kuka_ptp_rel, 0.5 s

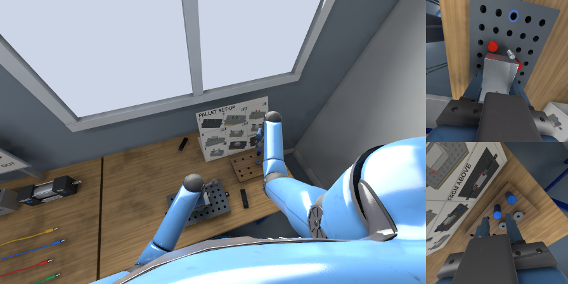R joints 24 24 72 0 -96 12, 535 -423 103, 0 0 -100, -59 -80 0, 37. L joints -41 -1 100 0 -100 134, 343 -16 78, 0 0 -100, 100 5 0, 57. Torso joints 845. Base. Camera 100 -20 900, 55 -16 -82, -27 -96 0

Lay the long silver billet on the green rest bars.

R: PTP_REL {A1 -0.02, A2 0.03, A3 -0.06, A4 -0.01, A5 0.02, A6 0.02}
L: PTP_REL {A1 0.77, A2 -0.02, A3 -2.32, A4 0.01, A5 2.34, A6 -0.77}
L: GRIP(46.9)
